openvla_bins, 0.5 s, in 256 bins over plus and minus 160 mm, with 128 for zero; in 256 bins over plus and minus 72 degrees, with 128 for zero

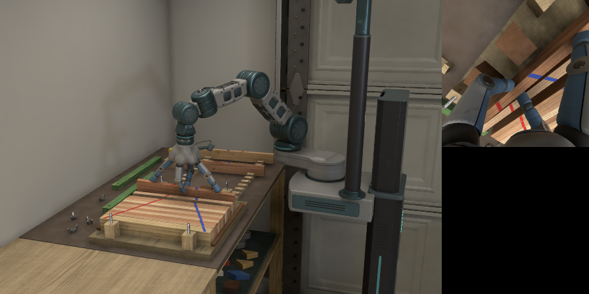R -125 138 1662, -3 95 30, -32 27 -91, 11, tips 0 -15 156, 119 0 143, 0 15 156, -119 0 142. Base. Camera 679, -1 -96 -27

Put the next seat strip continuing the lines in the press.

132 144 131 126 129 124 0 128 128 128 128 128 128 128 128 128 128 128 128 128 128 128
